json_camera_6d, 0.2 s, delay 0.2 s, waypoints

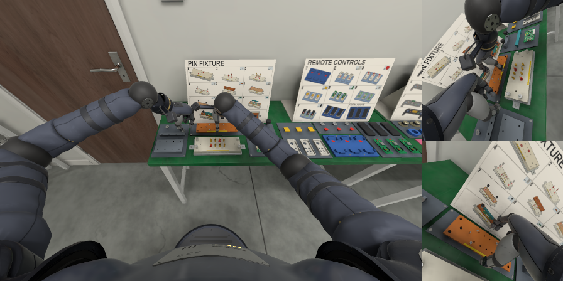R 28 -89 694, 0 61 79, -2 -79 61, 74, tips 15 2 125, 23 91 125, 7 91 125, -10 40 66, -22 39 59. L -101 -54 581, 0 61 79, -74 53 -42, 9, tips 15 -30 124, 15 -64 125, 7 -43 74, -10 -40 66, -21 -39 59. Base. Head 0 52. Camera 1347, 0 -62 -79
{"right": {"position": [0.028, -0.089, 0.694], "rotation": [-1.000, 0.019, -0.013, -0.023, -0.792, 0.610], "gripper": 0.074, "thumb": [0.015, 0.002, 0.125], "index": [0.023, 0.091, 0.125], "middle": [0.007, 0.091, 0.125], "ring": [-0.010, 0.040, 0.066], "little": [-0.022, 0.039, 0.059]}, "left": {"position": [-0.101, -0.054, 0.581], "rotation": [0.678, 0.583, -0.448, -0.735, 0.534, -0.418], "gripper": 0.009, "thumb": [0.015, -0.030, 0.124], "index": [0.015, -0.064, 0.125], "middle": [0.007, -0.043, 0.074], "ring": [-0.010, -0.040, 0.066], "little": [-0.021, -0.039, 0.059]}, "base": [0.000, 0.000, 0.000], "head": [0.000, 0.908]}

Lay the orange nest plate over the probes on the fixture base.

{"right": {"position": [0.027, -0.075, 0.709], "rotation": [-1.000, 0.019, -0.020, -0.027, -0.791, 0.611], "gripper": 0.074, "thumb": [0.015, 0.002, 0.124], "index": [0.023, 0.091, 0.125], "middle": [0.006, 0.091, 0.125], "ring": [-0.010, 0.040, 0.066], "little": [-0.021, 0.039, 0.059]}, "left": {"position": [-0.100, -0.054, 0.581], "rotation": [0.684, 0.578, -0.445, -0.730, 0.538, -0.421], "gripper": 0.010, "thumb": [0.015, -0.030, 0.124], "index": [0.015, -0.063, 0.125], "middle": [0.006, -0.043, 0.075], "ring": [-0.010, -0.040, 0.066], "little": [-0.021, -0.040, 0.059]}, "base": [0.000, 0.000, 0.000], "head": [-0.002, 0.908]}
